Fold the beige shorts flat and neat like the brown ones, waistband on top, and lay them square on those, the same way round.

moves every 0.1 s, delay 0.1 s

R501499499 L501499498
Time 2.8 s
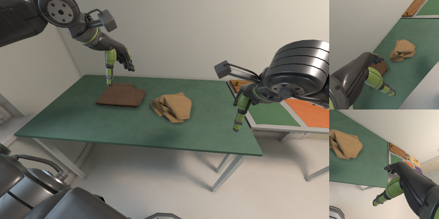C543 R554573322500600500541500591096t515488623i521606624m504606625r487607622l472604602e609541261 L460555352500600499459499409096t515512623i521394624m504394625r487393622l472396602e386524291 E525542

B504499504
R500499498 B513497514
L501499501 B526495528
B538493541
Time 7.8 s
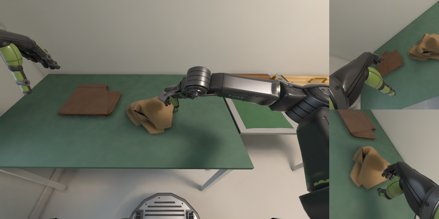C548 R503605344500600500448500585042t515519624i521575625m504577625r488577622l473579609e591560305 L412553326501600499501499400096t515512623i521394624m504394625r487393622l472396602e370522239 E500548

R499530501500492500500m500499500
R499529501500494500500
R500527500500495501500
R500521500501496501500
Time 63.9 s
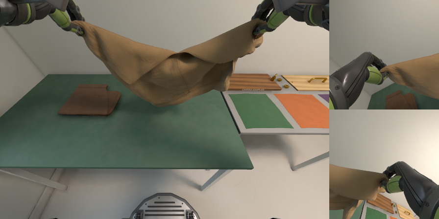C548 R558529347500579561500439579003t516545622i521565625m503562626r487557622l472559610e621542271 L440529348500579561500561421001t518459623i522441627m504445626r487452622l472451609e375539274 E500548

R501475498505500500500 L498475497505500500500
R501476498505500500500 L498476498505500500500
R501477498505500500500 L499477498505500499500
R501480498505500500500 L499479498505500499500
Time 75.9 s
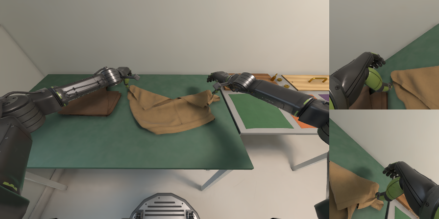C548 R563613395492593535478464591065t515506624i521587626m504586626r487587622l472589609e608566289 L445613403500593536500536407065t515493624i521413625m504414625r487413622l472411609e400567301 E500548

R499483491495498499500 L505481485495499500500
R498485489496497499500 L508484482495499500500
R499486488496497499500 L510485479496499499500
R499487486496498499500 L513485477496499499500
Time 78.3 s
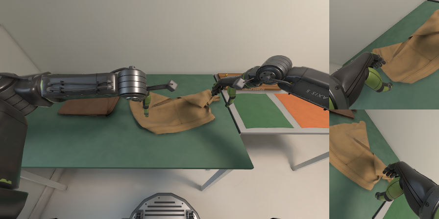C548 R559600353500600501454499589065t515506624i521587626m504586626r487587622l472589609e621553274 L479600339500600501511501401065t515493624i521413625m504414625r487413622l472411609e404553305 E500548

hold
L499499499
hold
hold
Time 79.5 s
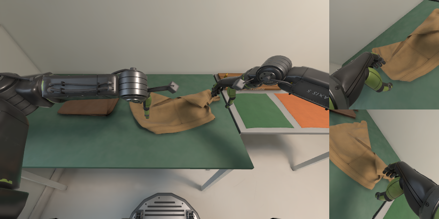C548 R559600353500600500453500588065t515506624i521587626m504586626r487587622l472589609e621552274 L479600337500600500511500401065t515493624i521413625m504414625r487413622l472411609e405553305 E500548

R493508504500501500500t500504500i500498500m500498499 L505509504
R492511506t500513499i500493500m500495500 L507511504500499500500
R490513506500501500500t500496500i500499500m500499500 L508514504
R490514506501502500500 L508515505500499500500
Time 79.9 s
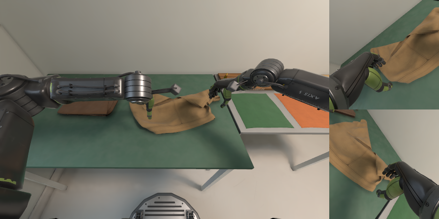C548 R556604355500600500454500589052t515516624i521582626m504583625r487583622l472586609e619553277 L482603339500600500511500401064t515493624i521414625m504414625r487413622l472412609e407555307 E500548

R490515506i500502500 L508516504e510507504
R491515505500501500500 L507517504501499500500e510506504
R492516504500501500500 L505517503
R494517503500502500500 L504516502500499500500
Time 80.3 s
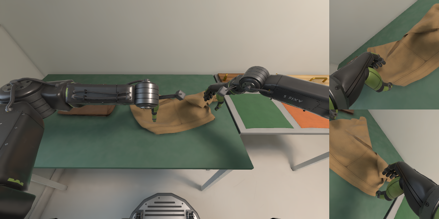C548 R552611358500600500456500590056t515511624i521582626m504583625r487583622l472586609e616555281 L486611341500600500513500401064t515493624i521414625m504414625r487413622l472412609e412558308 E500548

R495515503 L504515502
R496517502 L503518501
R496518502501500500500 L502519501
R496517502 L501518501501500500500
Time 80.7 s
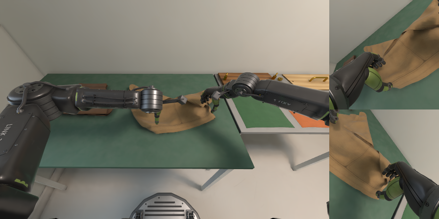C548 R550618359500600500457500590056t515511624i521582626m504583625r487583622l472586609e614558284 L488618343500600500514500401064t515493624i521414625m504414625r487413622l472412609e414562309 E500548

R497517501 L501517500
R498515500 L500515499
R499511499e498502502 L500511500e502504499
R499507499 L500508500e502500500
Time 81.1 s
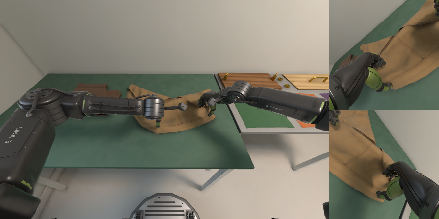C548 R549626360500600500457500590056t515511624i521582626m504583625r487583622l472586609e613561285 L488626343499600500513500401064t515493624i521414625m504414625r487413622l472412609e416567309 E500548

R499503500 Le502501500
R499501499
hold
L498499498
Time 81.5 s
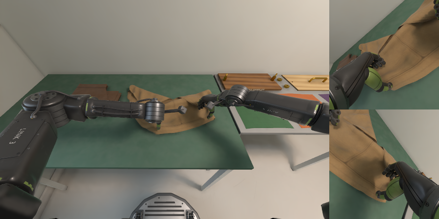C548 R549630360500600500457500590056t515511624i521582626m504583625r487583622l472586609e613563285 L489630343499600500514500401064t515493624i521414625m504414625r487413622l472412609e416569309 E500548

hold
L499499499
hold
R499500499 L500500500
R499502499 L499503500
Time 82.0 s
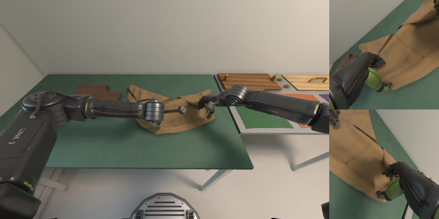C548 R549630360500600501457499590056t515511624i521582626m504583625r487583622l472586609e613563285 L488630343499600500514500401064t515493624i521414625m504414625r487413622l472412609e416569309 E500548

R499504499 L499505499
R500504499 L499505499
R500504499 L500505499
R499504499 L500504499501499499500
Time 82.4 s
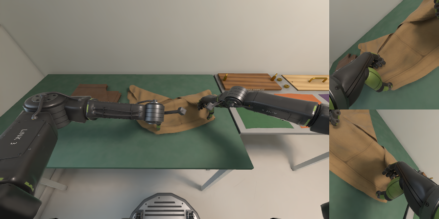C548 R549631360500600501457499590056t515511624i521582626m504583625r487583622l472586609e612564285 L488632343499600500514500401064t515493624i521414625m504414625r487413622l472412609e416570308 E500548

R499504499501500501500 L499504499
R499504499 L499505499
R500504499 L499505500
R499504499 L499505500
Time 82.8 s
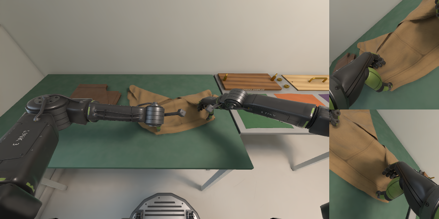C548 R549634360499600501457498590056t515511624i521582626m504583625r487583622l472586609e612565285 L489634343500600501514501401064t515493624i521414625m504414625r487413622l472412609e416572308 E500548

R499504499 L499505499
R499503499 L499504499
R499501499 L500502499
hold
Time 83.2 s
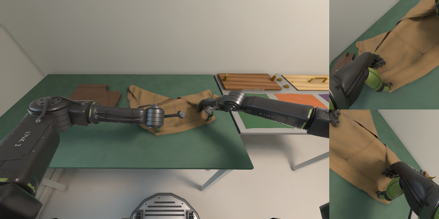C548 R549636360499600501457498590056t515511624i521582626m504583625r487583622l472586609e612566285 L488637343500600501514501401064t515493624i521414625m504414625r487413622l472412609e416573308 E500548

R500499500 L499499499t500499501
hold
R499499499
hold
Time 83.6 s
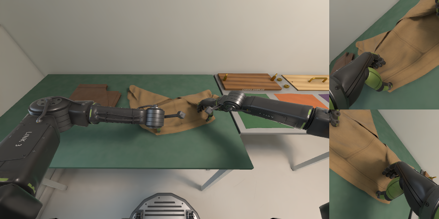C548 R549636360499600501457498590057t515511624i521582626m504583625r487583622l472586609e612566286 L489637343500600501514501401063t515492625i521414625m504414625r487413622l472412609e417573308 E500548

Rt499500500 L499499500t501499500
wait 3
Lt500500499
L499500499t500501499
R499501499 L499501499
R499503499 L499503499
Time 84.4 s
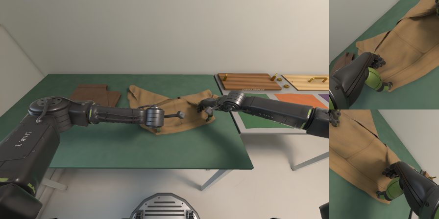C548 R549636360499600501457498590057t515511624i521582626m504583625r487583622l472586609e612566286 L488637343500600501514501401063t515492624i521414625m504414625r487413622l472412609e417573308 E500548

R500503499 L499503500
R500504499t501500500 L499503500
L499504499
hold
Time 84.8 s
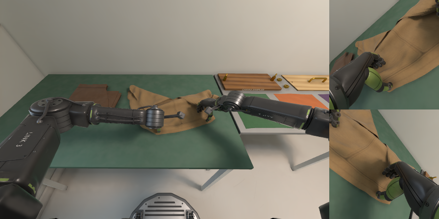C548 R549637361499600501458498591057t515510624i521582626m504583625r487583622l472586609e612566286 L488638344500600501514501401063t515492624i521415625m504415625r487413622l472412609e417574308 E500548

Lt499500501
hold
Ri500501500m500501501 L499503499m500499501
hold
Rt501501501
Lt500499500
Ri500501499
Rt501502500
Rt500504500i500495500m500495500r500495500l500496500 Lt500495500i500506500m500505500r500505500l500506500
R500503499
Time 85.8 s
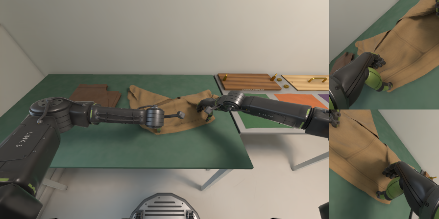C548 R549637361499600501457499590058t515510625i521583625m504583626r487583622l472586609e612566287 L489638344500600501515501401063t515492624i521415625m504415625r487413622l472412609e417574308 E500548

Rt500504500i500495501m500495500r500495500l500496500 Li500505500m500505500r500505500l500505500
Ri500495500m500494500r500495500l500496500 Lt500495500i500505500m500505500r500505500l500505500
Ri500495500m500494500r500495500l500496500 Li500505500m500505500r500505500l500506500
Rt500504500i500494500m500494500r500495500l500496500 L499503499t500495500i500505500m500505500r500505500l500505500
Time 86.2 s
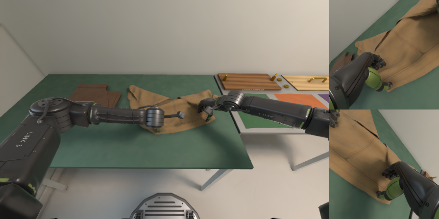C548 R549637361499600501457499590051t515511625i521577626m504577626r487577622l472580609e612566287 L489638344500600501514501401056t515490624i521421625m504419625r487420622l472420609e417574308 E500548

Rt500505500i500495500m500494500r500495500l500496500 Lt501500500i500505500m500505500r500505500l500505500
Ri500494500m500494500r500495500l500496500 Li500505500m500505500r500506500l500505500
Rt500506500i500494500m500494500r500495500l501495500 Li500505500m500505500r500506500l500505500
Ri500494500m500494500r500495500l501495500 Li500505500m500505500r500506500l500505500
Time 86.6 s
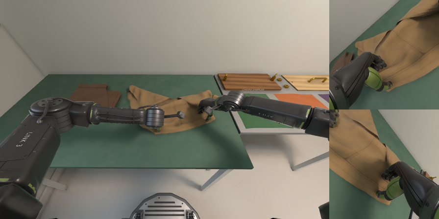C548 R549636361499600501457499590043t515512625i521570626m504570626r487570622l472575609e612566286 L489638344500600501514501401049t515490624i521426625m504425625r487427622l472427609e417574308 E500548

Rt500507500i500494500m500494500r500495500l500495500 Li500505500m500505500r500506500l500505500
Rt500508500i500494500m500494500r500495500l500495500 Li500505500m500505500r500506500l500505500
Ri500494500m500493500r500495500l500495500 Li500505500m500505500r500506500l500505500
Rt501508499i500493499m500493499r500495500l500495500 L499504498i500506500m500505500r500506500l500505500
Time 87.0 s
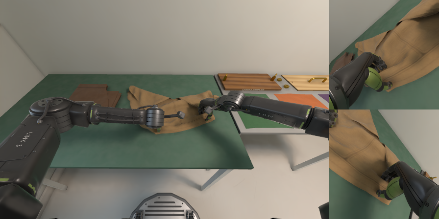C548 R549636361499600501457498590033t514515625i521563626m504564626r487564622l472568609e612566286 L489638344500600502514502401045t515490624i521431626m504430625r487435622l472433609e417574308 E500548

R500504498t501509499i500493499m500493499r500495500l500494500 Li500506500m500505500r500506500l500505500
Rt501509500i500494500m500494500r500495500l500494500 Li500506500m500505500r500506500l500505500
Rt500503500i500495500m500494500r500495500l500494500 Lt500499500i500507500m500505500r500506500l500505500
R500503499i500494500m500494500r500495500l500494500 Li500507499m500506500r500506499l500505500
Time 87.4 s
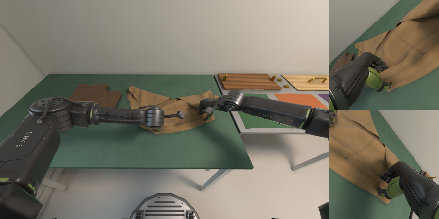C548 R549636361499600501457498590022t515519625i521557626m504556626r487557622l472561610e612566286 L488638345500600502514502401040t515490624i521437626m504435626r487442622l472440609e417574308 E500548

Ri500493499m500493499r500494500l500494500 L499504497i500508499m500506500r500507499l501505500
Ri500492498m500493499r500494500l500494500 Li500507499m500506500r500506500l501505500
Rt501518497i499492497m501496498r500495500l500494500 Li500506500m500505500r500505500l500505500
Rt503530493i498488495m501495497 Li500506500m500505500l500505500
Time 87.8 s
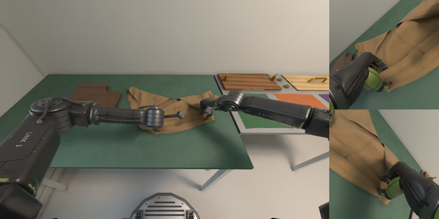C548 R549636361499600501457498590016t514519625i521550626m503549626r487550622l472553610e612566286 L488638344500600502514502401032t515490624i521444626m504442625r487450622l473446609e417574308 E500548

Rt504537487i498485492m501493495 Li500506499m500505500
Ri499485492m501492496 Li500506498m500506500
R500503499t504529488i499484492 Lm500505500
Rt503529489 Lm500505500
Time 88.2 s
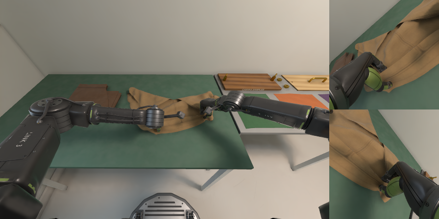C548 R549637361499600501457498590001t515531623i521547624m505547624r487547622l472549610e612566286 L488638344500600502514502401025t515490624i521452625m504448625r487453622l472451609e417574308 E500548

R500503498m498491496 Lt501479498i499503499m500502499
Lt502467494i498509496m501504497
R500504498t503530488 Lt503460489i498515493m501507496
Rt503530488 Li499514493m501508497
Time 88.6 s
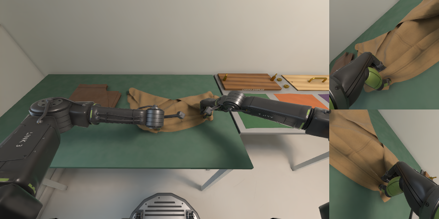C548 R549637361499600502457498590000t515532624i521547625m503546625r487548622l472549610e612566286 L488638344500600501514501401005t516474623i520455623m504453624r487453622l472451609e417574308 E500548

Lt503472490m500508497
Lt503471490
L500504498t503470489
hold
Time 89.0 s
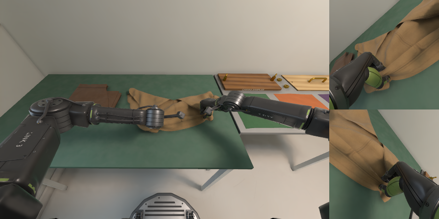C548 R549637361499600502457498590000t515532624i521548625m503546625r487547622l472549610e612566286 L488638344500600502514501401001t516471623i520455624m503455624r487453622l472451609e417574308 E500548

Rt503530488
R500503499
hold
R500504499
L499503498
hold
Lt502470489
L499504499
R500503499
hold
hold
R500504499
L499503499
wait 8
R500499499500501499500 L499499499
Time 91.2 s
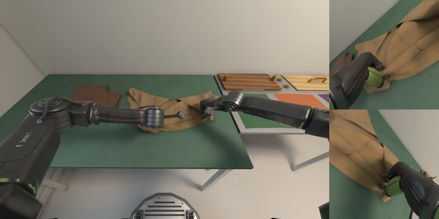C548 R549637361499600502457498590000t515532624i521548625m502546625r487547622l472549610e612566287 L489638344500600501514501401001t516470624i521453624m503455624r487453622l472451609e417574308 E500548

R500494500500502499500 L499494500
R499488501500502500500t503530487 L499488501500500501500
R499481502500502500500 L498481501
R499476502500503500500 L498476502
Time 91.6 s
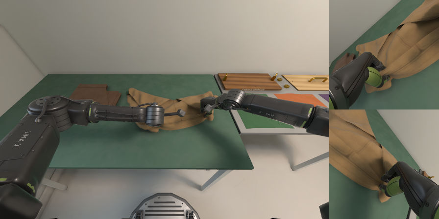C548 R549633361499600501460499591000t515532624i521548625m502546625r487547622l472549610e612565286 L488634344499600501514501401000t516469624i521453625m503455624r487453622l472451609e416573308 E500548

R498475502501503500500 L498474504501500500500
R498475504502503500500 L497475505501501500500e499485502
R498476505502503500500 L497476506502501500500e499483502
R497476505502503500500 L497476507503501500500e498487501
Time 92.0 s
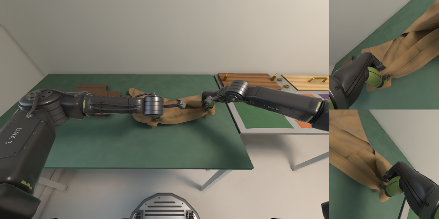C548 R549623363499600503464497593000t515532624i521548625m502546625r487547622l472549610e612562286 L488624347499600502514502401000t516469624i521453625m503455624r487453622l472451609e415567309 E500548

R497476505503503500500 L497476508503501500500e497489500
R497477505503503501500 L496477508503501500500
R497477506503503501500 L496477510503500500500
R497478506502503500500 L496478510503500501500
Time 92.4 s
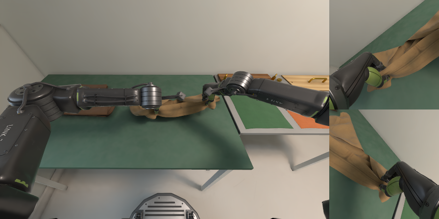C548 R548614366498600507468493595000t515532624i521548625m502546625r487547622l472549610e612559286 L486615351499600507512507401000t516469624i521453625m503455624r487453622l472451609e414562309 E500548

R497477506503503500500 L496477511503501501500
R497477506503503501500 L495477512503501500500
R496478507503503501500 L495478512503501500500
R496478507503503500500e497497504 L496478512503501500500e499487500
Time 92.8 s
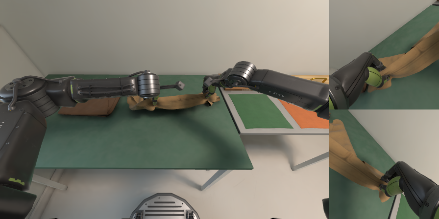C548 R547604369498599511473489596000t515532624i521548625m502546625r487547622l472549610e611556287 L485605357498599511511511401000t516469624i521453625m503455624r487453622l472451609e413558309 E500548

R496477507503503500500e495492505 L496478512503501500500e500492500
R497478507503503501500 L495477512503500500500e498490499
R497478507503503501500 L495478511503501500500e499487499
R497478507503503501500 L496477511503501500500
